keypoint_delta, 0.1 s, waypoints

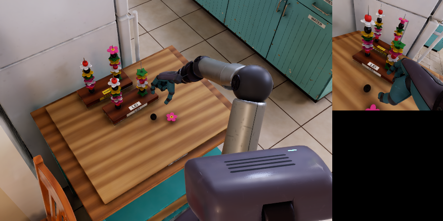R 0 1042 827, -28 93 -26, -75 -4 66, 35, tips 15 12 125, 15 81 125, 7 43 74, -10 40 65, -21 39 60. Base. Camera 1141, 2 81 59, 100 -2 0

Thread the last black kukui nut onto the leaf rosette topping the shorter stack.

R480529469513500496500500494t501499500i500500500m500500500r500500500l500500500 B500501500
